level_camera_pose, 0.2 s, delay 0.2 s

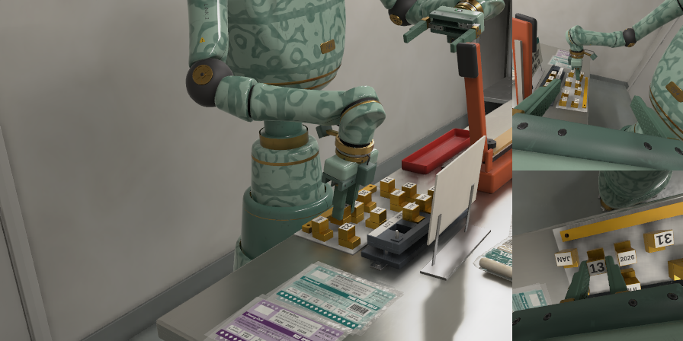R 120 573 1166, -15 98 14, 67 0 74, 25. L 354 330 1461, -73 25 -63, -66 -7 74, 110. Base. Camera 617, -3 38 92, 100 8 0
R530643541485598514567500574025 L589582615427525437434493574110 B500500500

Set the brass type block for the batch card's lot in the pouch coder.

R532629540488599512549496587000
